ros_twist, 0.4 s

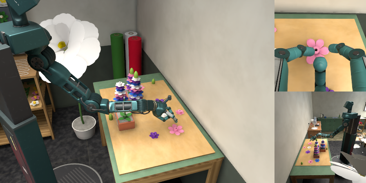R 551 -474 844, 43 -57 -70, -88 -44 -18, 32, tips 0 -22 145, 25 15 153, 19 -11 99. Base. Camera -346 -1027 1731, 61 57 -55, 68 -74 -1

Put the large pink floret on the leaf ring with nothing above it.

twist: {linear: {x: 0.033, y: -0.021, z: -0.006}, angular: {x: -0.02, y: 0.00, z: -0.14}}
gripper: {position: 0.032}
thumb: {thumb_x: 0.000, thumb_y: 0.000, thumb_z: 0.000}
index: {index_x: 0.000, index_y: 0.000, index_z: 0.000}
middle: {middle_x: 0.000, middle_y: 0.000, middle_z: 0.000}
cmd_vel: {linear: {x: 0.000, y: 0.000}, angular: {z: 0.000}}
